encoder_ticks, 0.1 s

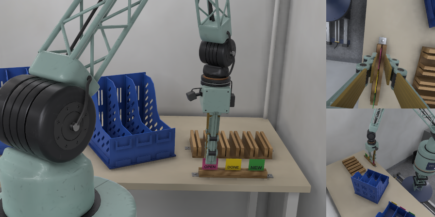R joints 90 43 118 0 19 -124, 31 -673 72, 0 0 -100, 57 -82 0, 20. Torso joints 219. Base. Camera -585 537 693, 52 -79 -33, -83 -56 3
3071,2539,3387,2047,2268,633,20,219,0,0,2048

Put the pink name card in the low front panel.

3072,2539,3388,2048,2268,633,0,219,0,0,2048
